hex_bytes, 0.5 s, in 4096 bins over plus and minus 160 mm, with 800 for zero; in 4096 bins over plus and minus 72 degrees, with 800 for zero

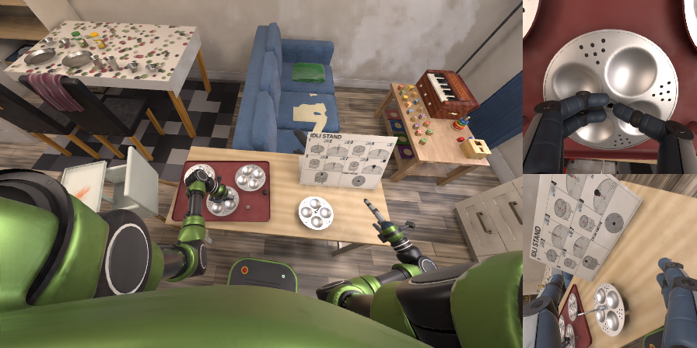R 472 795 252, -8 57 82, 55 71 -44, 126, tips 0 -75 146, 12 74 147, -12 74 147. L -205 953 377, 0 100 0, 100 0 -6, 5, tips 0 12 128, 12 -9 131, -12 -11 130. Base. Camera 971, 0 87 49, 100 0 0

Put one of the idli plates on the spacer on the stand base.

8007FE8058008008000008008008008008008008008008007F884C66E800800800FFF800800800800800800800800800800800800
